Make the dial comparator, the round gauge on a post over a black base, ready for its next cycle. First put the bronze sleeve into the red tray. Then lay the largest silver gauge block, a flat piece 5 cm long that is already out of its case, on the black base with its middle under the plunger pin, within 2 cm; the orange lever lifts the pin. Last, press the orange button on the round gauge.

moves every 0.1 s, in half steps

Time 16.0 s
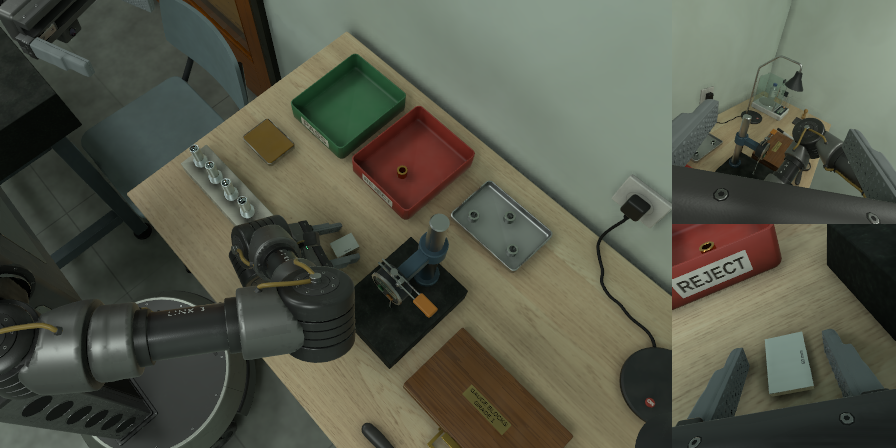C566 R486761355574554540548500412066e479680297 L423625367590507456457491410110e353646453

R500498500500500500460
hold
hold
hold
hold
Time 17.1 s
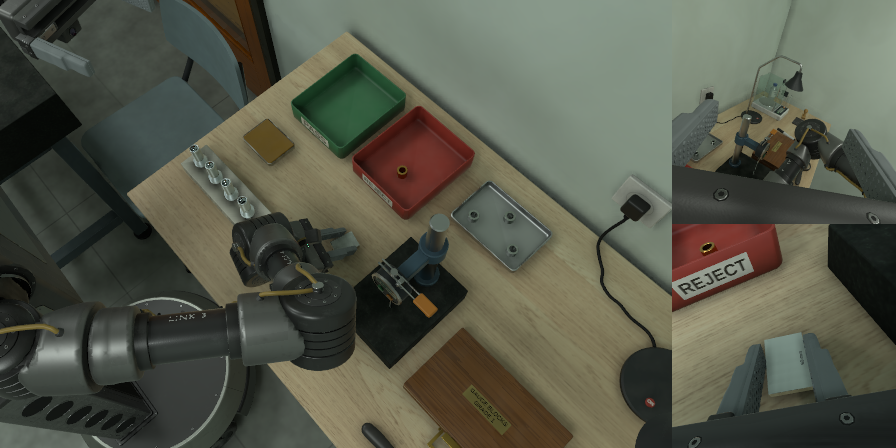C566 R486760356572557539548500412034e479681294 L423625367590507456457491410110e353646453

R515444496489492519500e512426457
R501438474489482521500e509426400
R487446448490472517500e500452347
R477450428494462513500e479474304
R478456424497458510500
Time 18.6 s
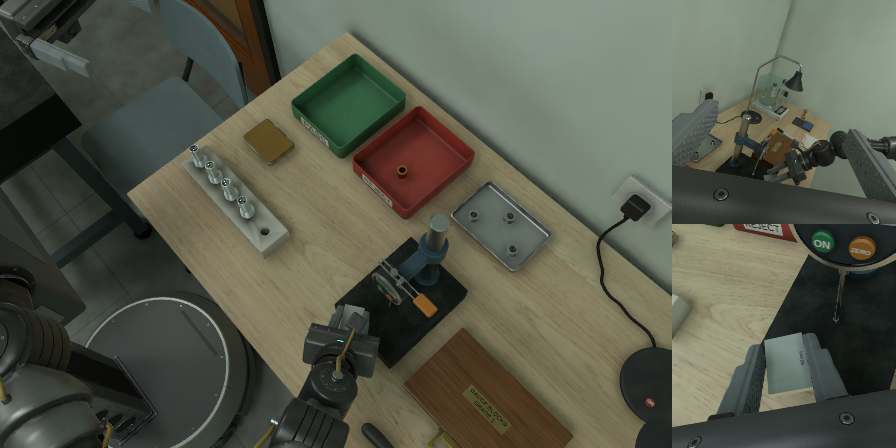C566 R489736311513566574598502482034e448669210 L423625367590507456457491410110e353646453

R523488432504458497500
R530486443504458497500
R539488463502460498500
R550488484502460500500
R564490517500462500500
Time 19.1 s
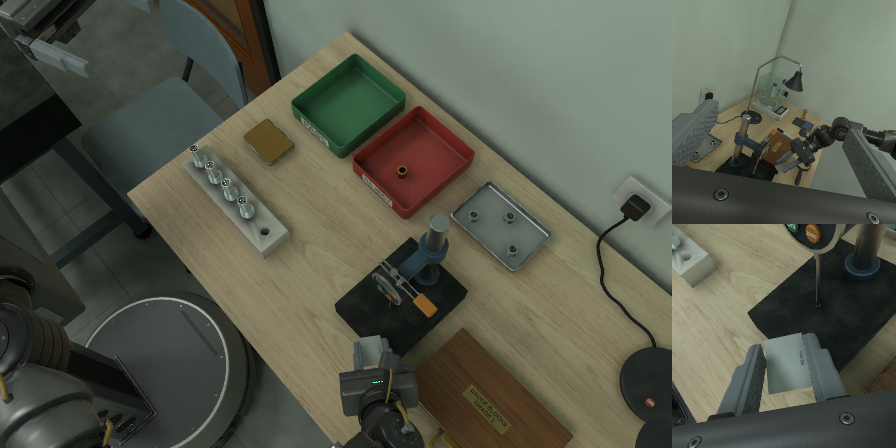C566 R498733298488563576599499517034e452668213 L423625367590507456457491410110e353645453

R573492542498468502500
R560494548496476501500e585486606
R541496538496484499500e558486580
R520496519e525488542
hold
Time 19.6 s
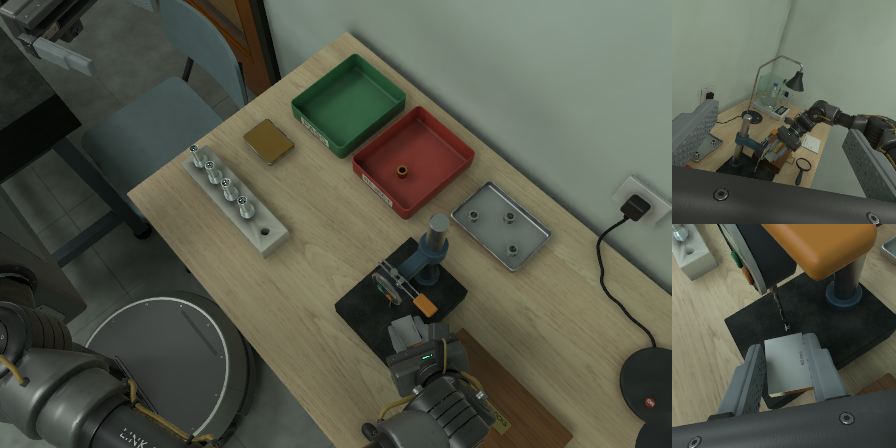C566 R510732306473564572594500535034e468666234 L424625368590507456457490410110e353645453

hold
hold
hold
hold
hold
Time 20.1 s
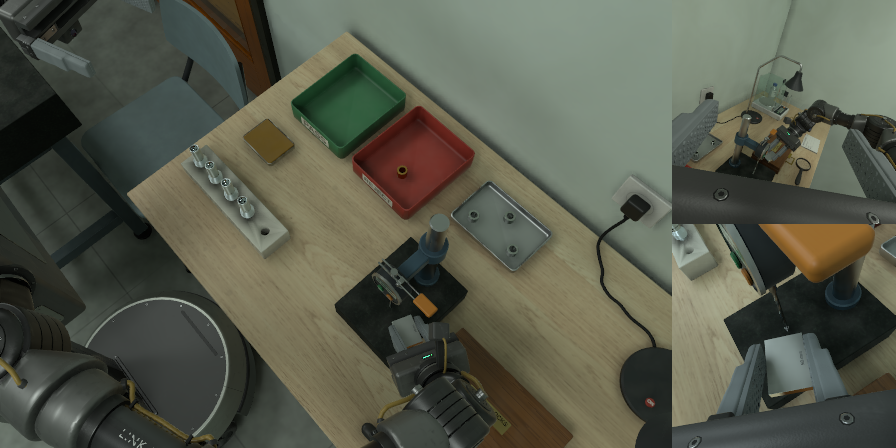C566 R511732306474565572594500535034e468666234 L424625367590507456457491410110e353646453

R498500502
hold
hold
hold
R497502508
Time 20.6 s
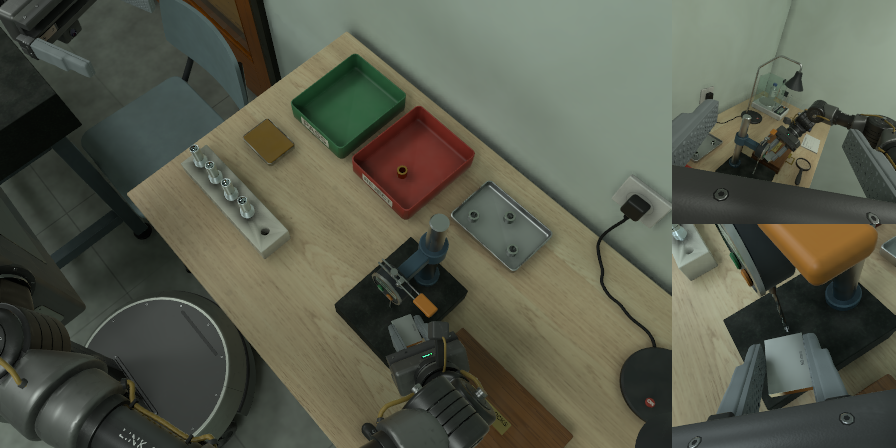C566 R510732306474565572594500535034e468666234 L424625367590507456457491410110e353646453

R494506515
R488514527
R485522534
R488530533
R491538521
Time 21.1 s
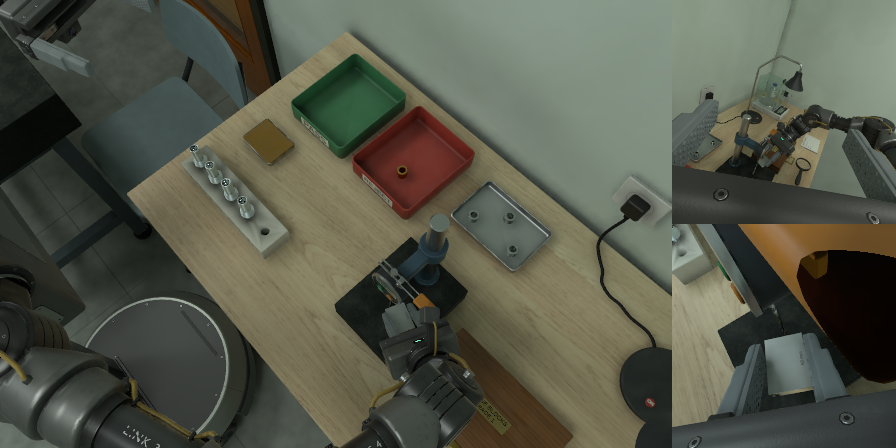C566 R508737313473565571594500535034e469668236 L423625367590507456457491410110e353645453

R497542510
R497540504
R497536504
R497530504502500500500
R497522508
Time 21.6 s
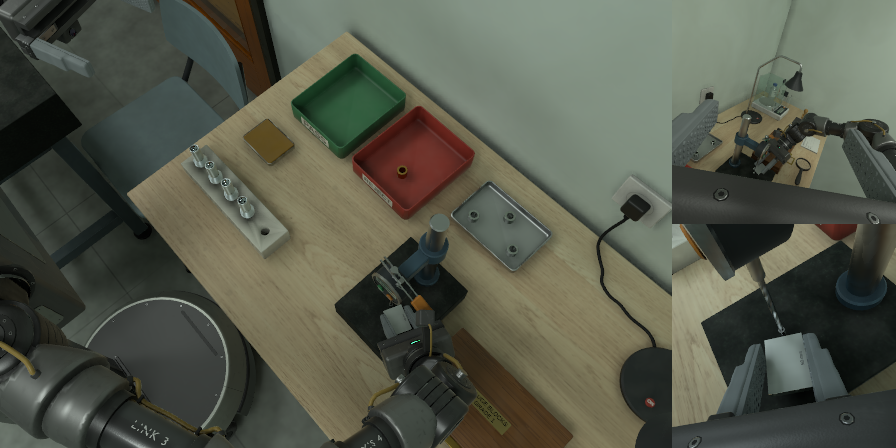C566 R507746314473564572594500535034e470672238 L423625367590507456457491410110e353645453

R494516511506500503500
R494508517508500503500
R491504519509500505500
R491502523511500506500
R491502525512500504500
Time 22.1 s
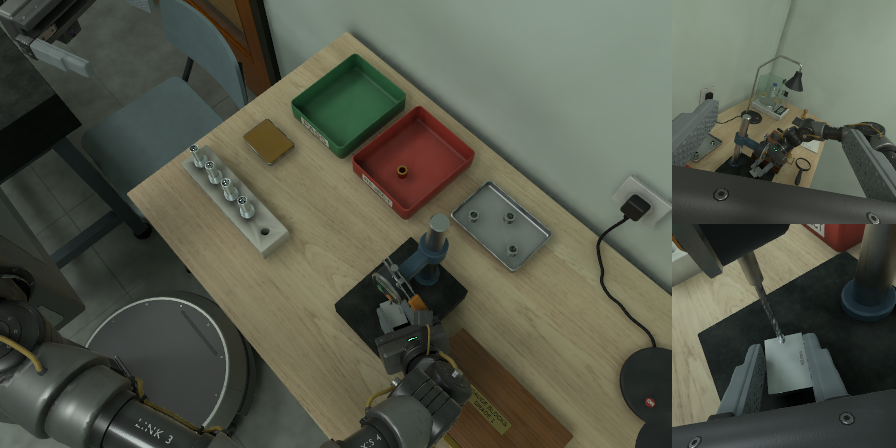C566 R506748318471557577594500535034e470675239 L423625367590507456457491410110e353645453

R493504521508500503500
R494504513
R497506508500500500500
R497506506
hold
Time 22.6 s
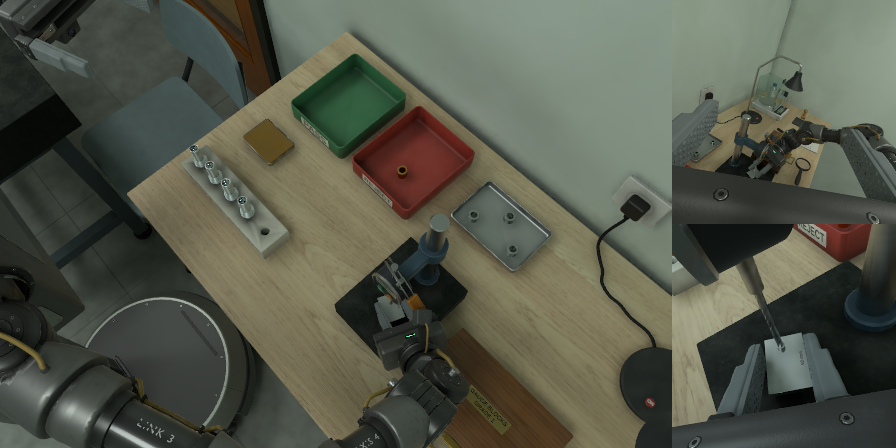C566 R505748321471554579594500535034e470677239 L423625367590507456457491410110e353645453

hold
R500500502500500500500
hold
hold
R500500500
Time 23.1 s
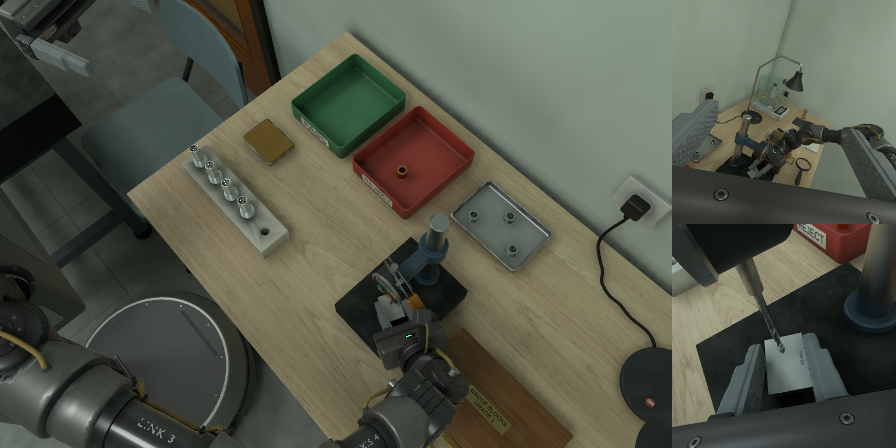C566 R505748321471553580594499535034e470677239 L423625367590507456457491410110e353646453

hold
R500500500500500500500
hold
hold
hold
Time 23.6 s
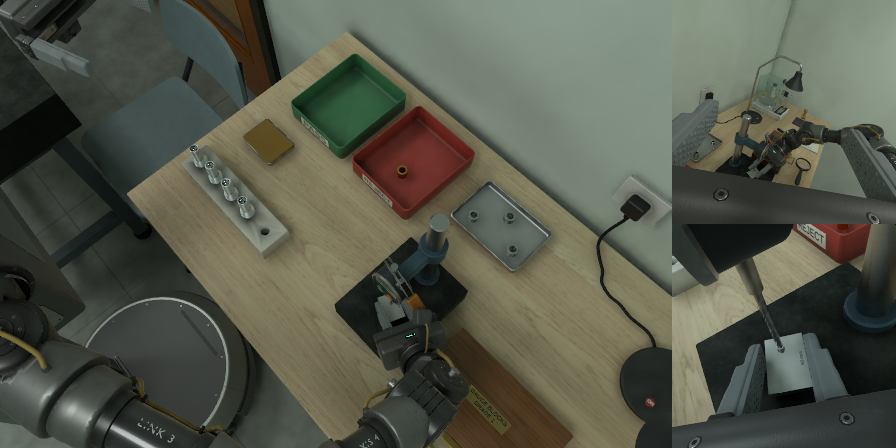C566 R505748321471553580594499535034e470677239 L423625367590507456457491410110e353645453

R500500502500500500519
hold
hold
hold
R498500500
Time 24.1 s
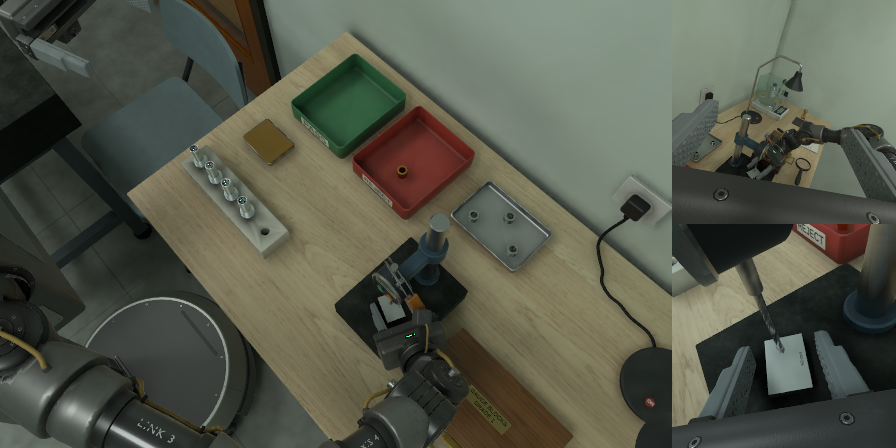C566 R505748321471553580594499534053e470677239 L423625367590507456457491410110e353645453

R498500500498500500500
R500496500496498499500
R504486501
R506476499498500500500
R507468493
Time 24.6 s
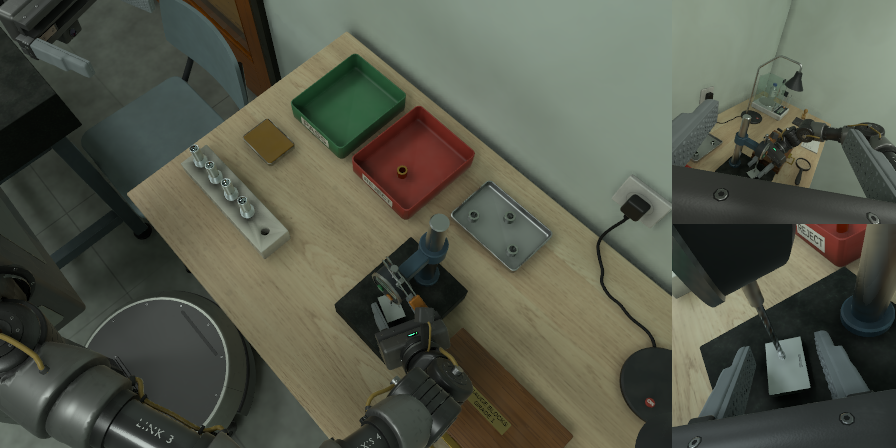C566 R506746320471554579594500535053e470676239 L424625367590507456457491410110e353645453

R509458489
R510452483
R511448475
R510450455
R504454438500502500488
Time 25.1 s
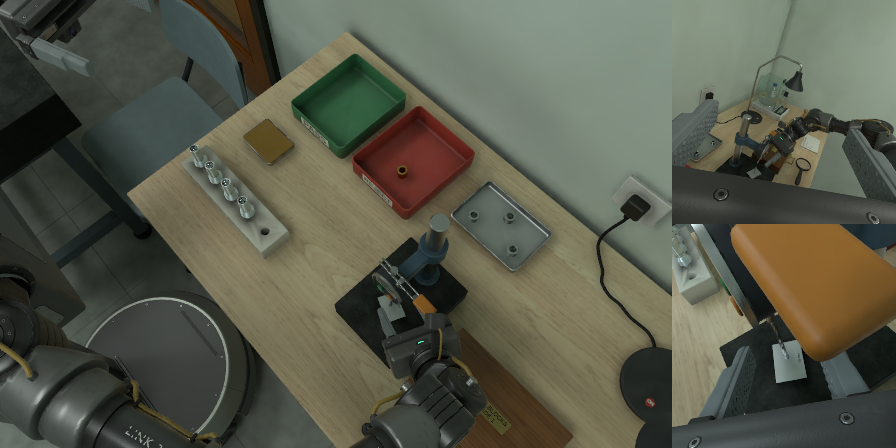C566 R508733313471554579594500535053e469670235 L423625367590507456457491410110e353646453

R491464432498514500500
R478472441498528502477
R470480456498538502500
R470482470498542500488
R470484484498542500500
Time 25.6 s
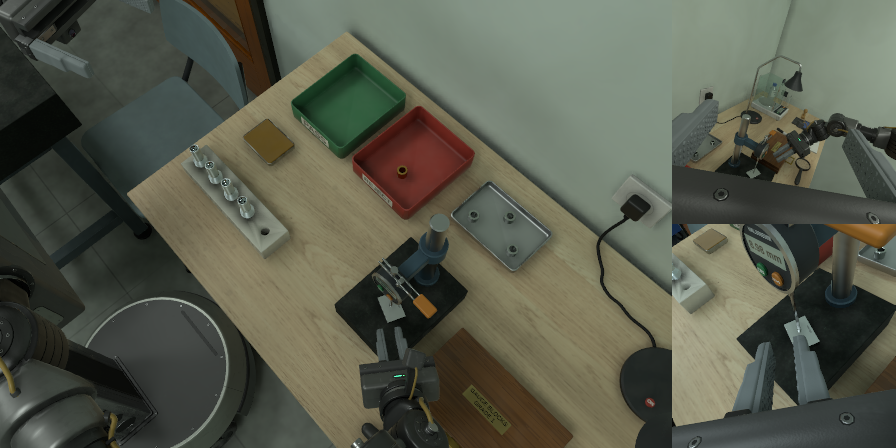C566 R504728302490556582599500512018e454668215 L423625367590507456457491410110e353646453

R471484490500542500491
R474486499500542500500
R477484507498542500492e451506461
R482482526498540500500
R489480541498536500500
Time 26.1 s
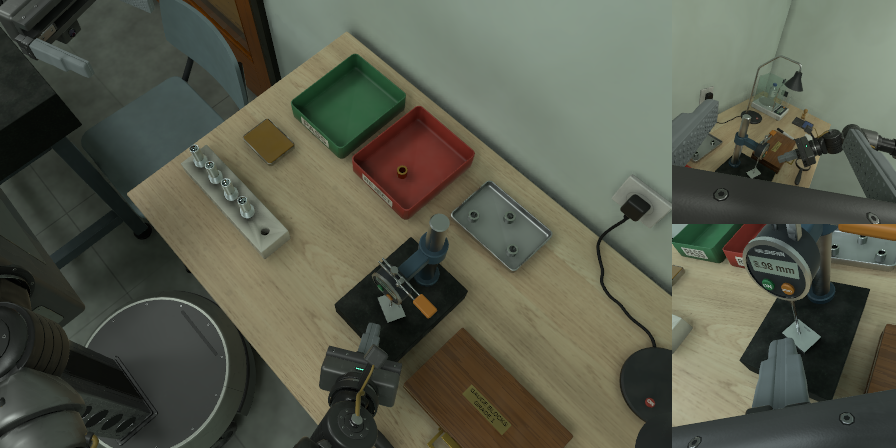C566 R498724303520557580597500476000e440668204 L423625367590507456457491410110e353646453

R493486539500528500500
R496490530500518500500
R498496514500510500500
hold
hold
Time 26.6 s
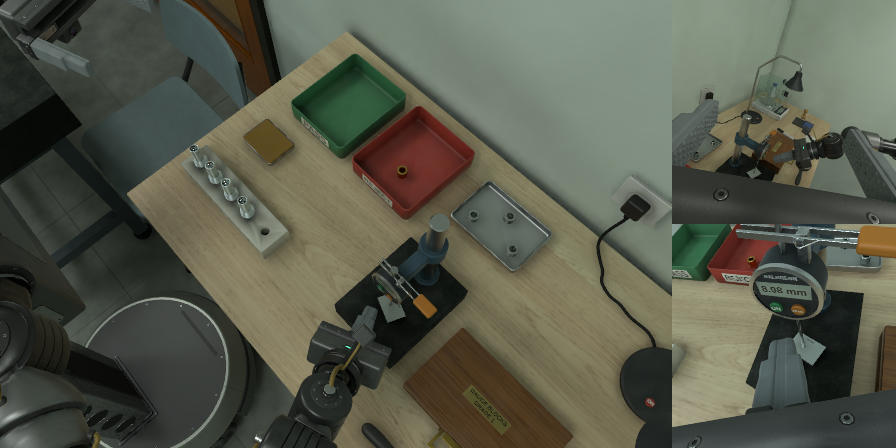C566 R497722309532557576592500461000e441668205 L423625367590507456457491410110e353645453

R498498500
hold
R501500504
R507500507
R514500514
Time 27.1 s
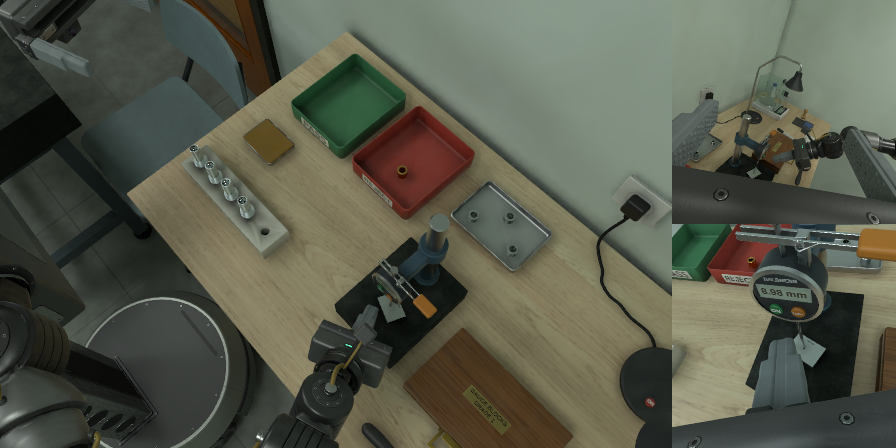C566 R497721310531557576592500462000e442668205 L423625367590507456457491410110e353645453

R523498521
R525498523
R520500519
R513500512
R507500507
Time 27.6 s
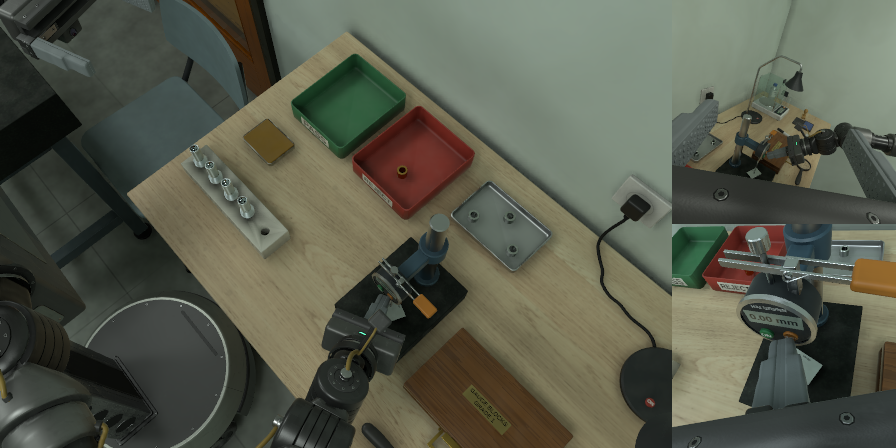C566 R502722314531557576592500462000e447668209 L424625367590507456457491410110e353645453

R505498505
hold
hold
R498498498
R489498491
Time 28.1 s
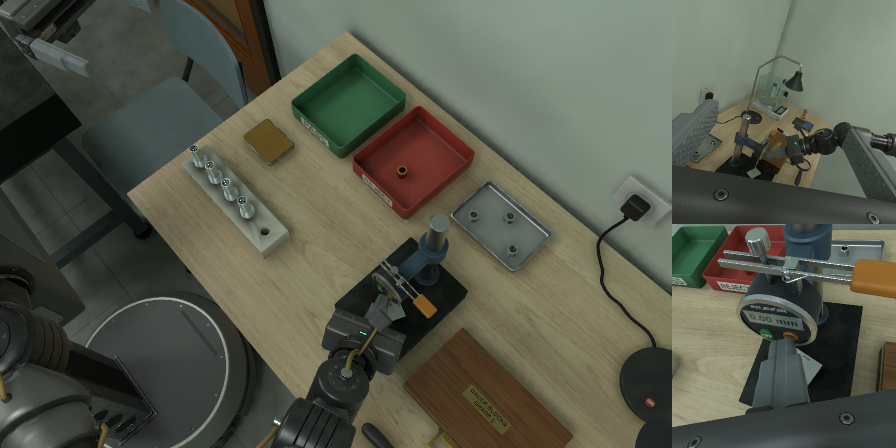C566 R502721313531558576592500462000e447668209 L423625367590507456457491410110e353645453

R473498474
R459496456500500500523
R462486435e436502453
R476472420500500500540e423506454
R491464416500500500540
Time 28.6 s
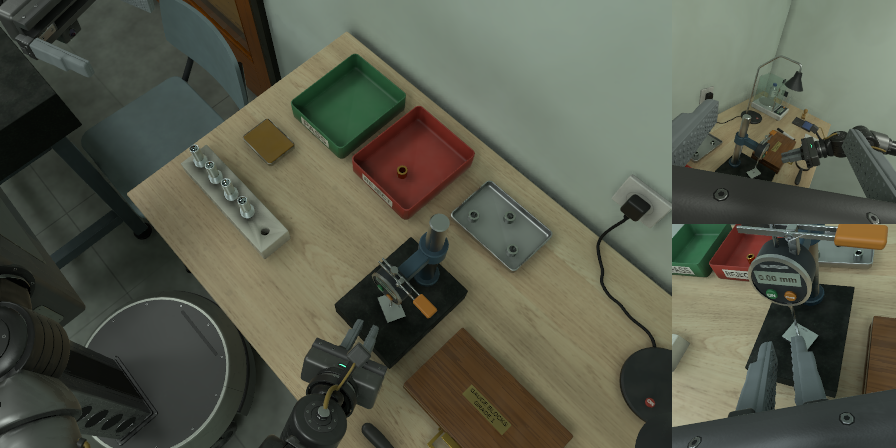C566 R495718300532557576592500461022e435668200 L423625367590507456457491410110e353646453

R499462415500500500540
R503464418500500500540
R504464424500500500537
R502472442
R501482464
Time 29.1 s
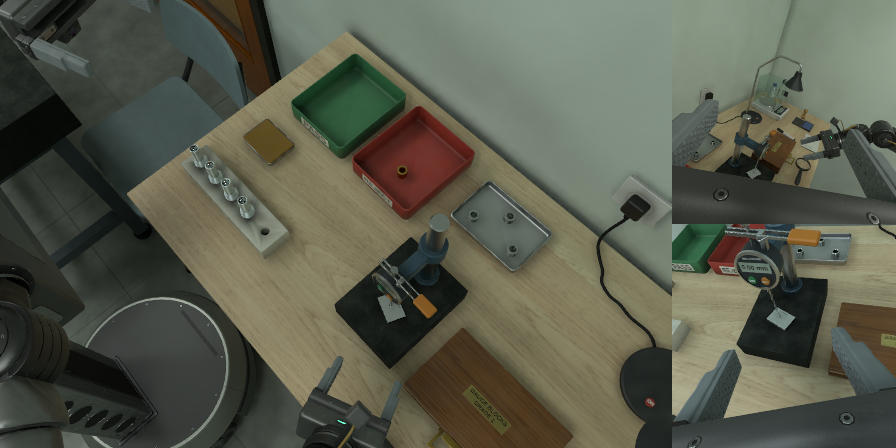C566 R495710282532557576592500461080e421667194 L423625367590507456457491410110e353645453

R500492484
hold
hold
hold
hold
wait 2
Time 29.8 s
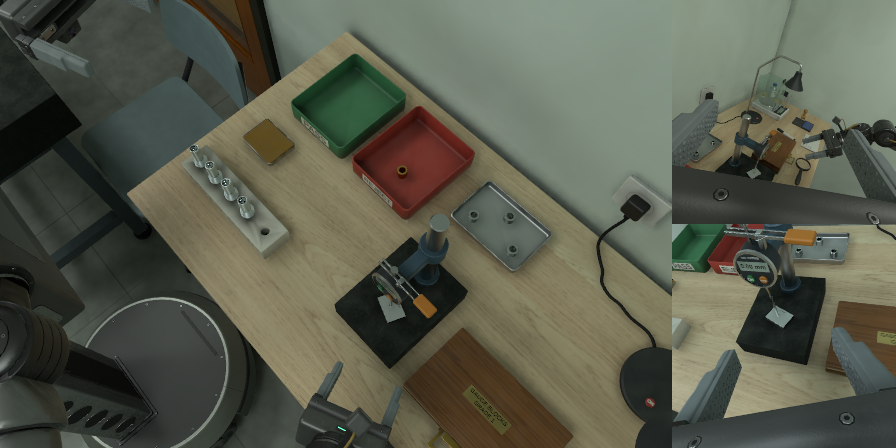C566 R495709280532557576592500461080e420667193 L423625367590507456457491410110e353645453

R500498498
hold
hold
hold
hold
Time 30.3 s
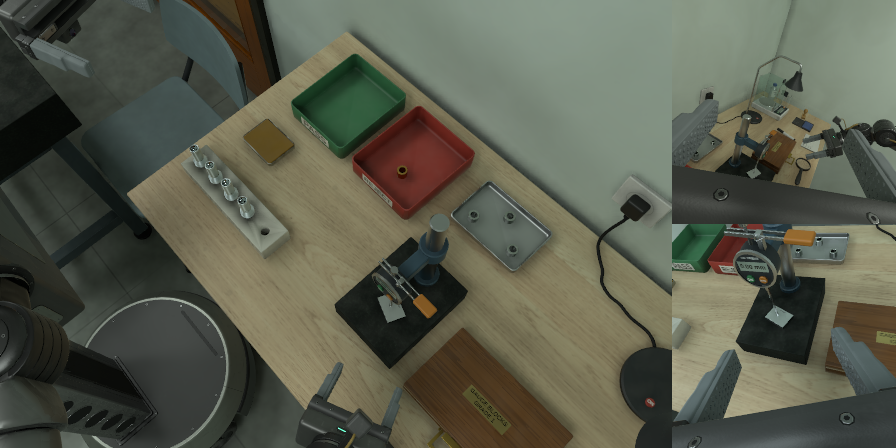C566 R495709280532557576592500461080e420667193 L423625367590507456457491410110e353645453

hold
hold
hold
hold
hold
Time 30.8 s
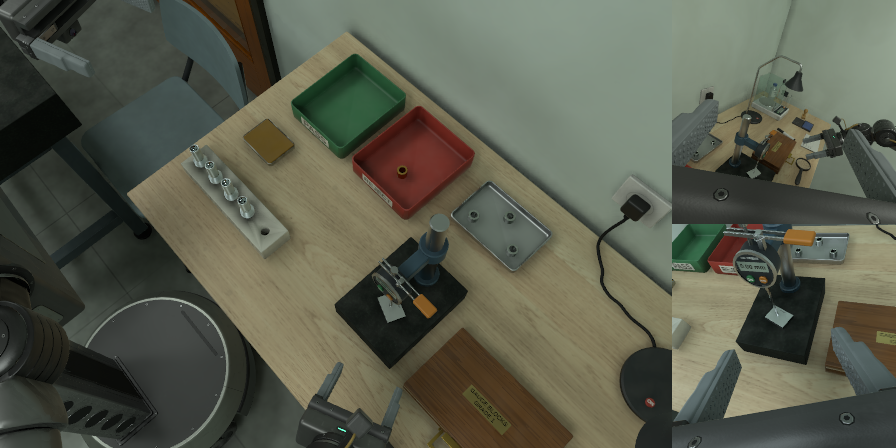C566 R495709280532557576592500461080e420667193 L423625367590507456457491410110e353645453

done
